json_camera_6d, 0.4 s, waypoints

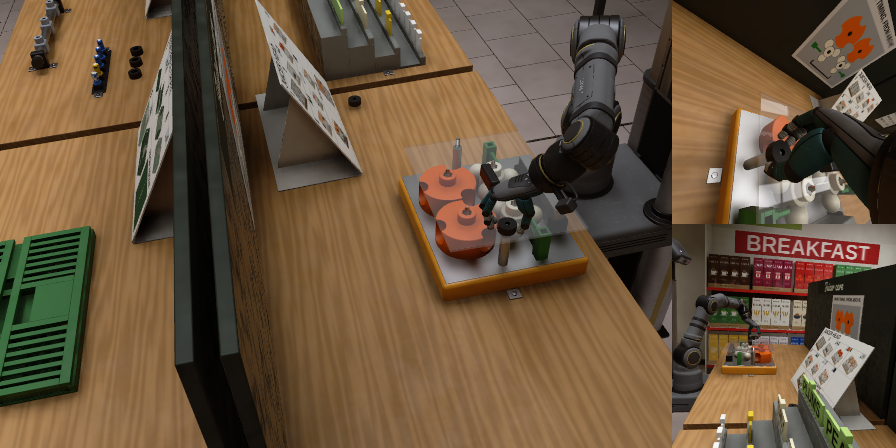R 293 3 1167, 9 74 67, -90 -23 37, 35, tips 12 16 104, 18 65 105, 2 64 105. Base. Camera 949, -8 -74 -67
{"arm": {"position": [0.293, 0.003, 1.167], "rotation": [-0.430, 0.633, -0.644, -0.899, -0.232, 0.372], "gripper": 0.035, "thumb": [0.012, 0.016, 0.104], "index": [0.018, 0.065, 0.105], "middle": [0.002, 0.064, 0.105]}, "base": [0.000, 0.000, 0.000]}

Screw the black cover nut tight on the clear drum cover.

{"arm": {"position": [0.294, 0.001, 1.169], "rotation": [0.563, 0.522, -0.640, -0.822, 0.432, -0.371], "gripper": 0.039, "thumb": [0.012, 0.014, 0.104], "index": [0.018, 0.065, 0.105], "middle": [0.003, 0.066, 0.105]}, "base": [0.000, 0.000, 0.000]}
